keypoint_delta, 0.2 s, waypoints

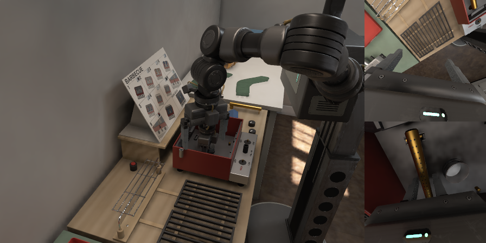R 115 793 987, 2 100 -1, 31 0 95, 36. L 72 501 693, 0 100 0, 92 0 40, 110. Base. Camera 859, 1 53 85, 100 -2 0

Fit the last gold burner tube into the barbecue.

R500460500500500500500500500 L500500501 B500500500
